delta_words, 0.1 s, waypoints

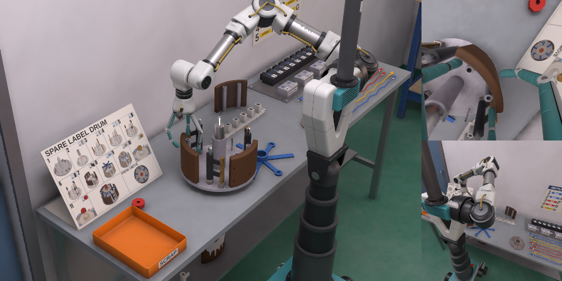R -89 1288 1886, -2 100 0, -77 -1 63, 96, tips 0 -67 199, 21 12 199, -62 36 199. Base. Camera 1463, 0 56 83, 100 -1 0

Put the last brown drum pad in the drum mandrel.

R up 30 away 20 tipright 1 close 1t500498500i500500501m501499500 B500500500
